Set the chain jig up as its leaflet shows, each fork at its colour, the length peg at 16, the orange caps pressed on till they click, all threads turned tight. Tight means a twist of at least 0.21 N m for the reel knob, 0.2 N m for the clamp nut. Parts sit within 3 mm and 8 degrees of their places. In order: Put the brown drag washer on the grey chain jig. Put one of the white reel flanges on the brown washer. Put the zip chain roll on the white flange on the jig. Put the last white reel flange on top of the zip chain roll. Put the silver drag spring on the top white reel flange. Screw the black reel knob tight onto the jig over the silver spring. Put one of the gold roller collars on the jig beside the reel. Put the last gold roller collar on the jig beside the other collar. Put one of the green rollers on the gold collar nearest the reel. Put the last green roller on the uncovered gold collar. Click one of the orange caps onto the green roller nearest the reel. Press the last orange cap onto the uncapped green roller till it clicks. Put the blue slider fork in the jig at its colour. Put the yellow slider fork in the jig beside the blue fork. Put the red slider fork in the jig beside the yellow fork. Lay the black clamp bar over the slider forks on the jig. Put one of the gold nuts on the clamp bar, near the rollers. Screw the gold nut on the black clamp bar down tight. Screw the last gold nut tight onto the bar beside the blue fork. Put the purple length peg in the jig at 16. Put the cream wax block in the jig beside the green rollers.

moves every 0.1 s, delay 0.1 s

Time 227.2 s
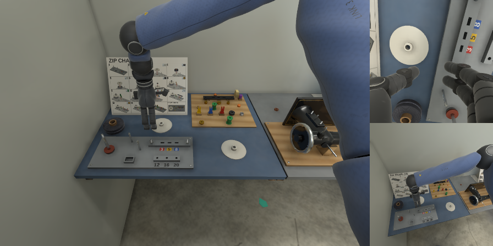C543 R458623389498600499510499401046t500465677i515534678m485534678e556494365 E495543

R514523539e498517507
R508523527501501499500e496517507
R504520515
R501512505
hold
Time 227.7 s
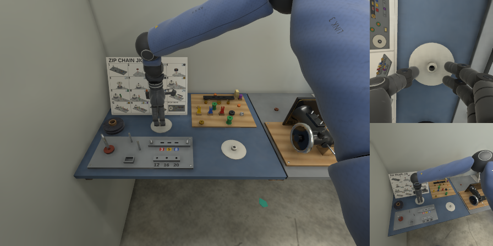C543 R464635404500600499508499400046t500465677i515534678m485534678e557502368 E495543

R499498499
hold
hold
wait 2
R498498499
hold
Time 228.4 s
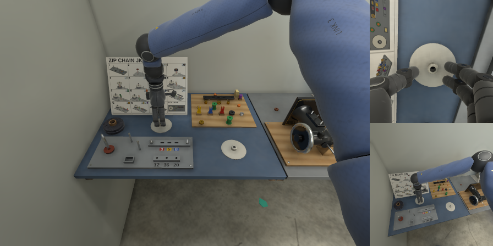C543 R463635405499600500508500400046t500465677i515534678m485534678e557502368 E495543

hold
hold
R500501499t500506500i500495500m500495500
R500504498
R500506498t500506500i500495500m500495500
R499506499t500505500i500495500m500495500
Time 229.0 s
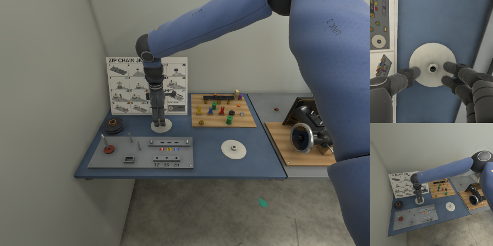C543 R463635405499600500508500400039t500469677i515530678m485530678e556503368 E495543

R499505499i500495500m500495500
R499505499i500499500m500498500
R500503499t500505498i500497499m500496499
R500502499t500501500i500498500m500499500
R499501499t500499500
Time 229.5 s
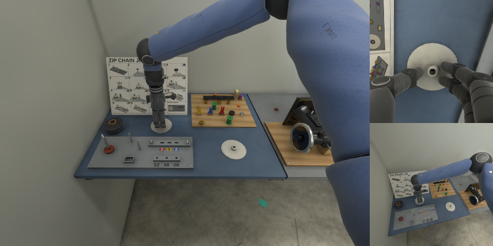C543 R463639405500600500508500400027t500475676i515525678m485525678e556505369 E495543

R499502499
hold
hold
Rt500504500i500496500m500496500
Rm500495500
Rt500504500i500495500m500495500
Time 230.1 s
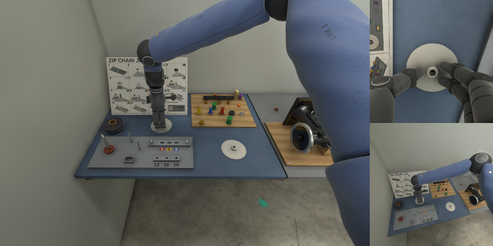C543 R463640405499600500508500400026t500475676i515523678m485524678e556506369 E495543

Rt500504500i500495500m500495500
Rt500504500i500495500m500495500
Rt500504500i500500501m500495500
Rt500499500i500501500m500498500
Rt500503499i500497499m500498499
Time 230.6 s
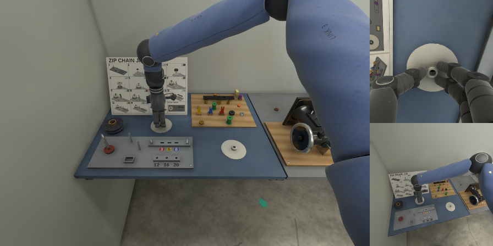C543 R463639405499600500508500400014t500481676i515517678m485516678e556506369 E495543

Rt500506498i500494498m500496498
Rt500508497i500493498m500495498
R499499499
R499494499t500507497i500494498m500494498
R498487497
R492478493
R485472487e492485495
R476468480e485482493
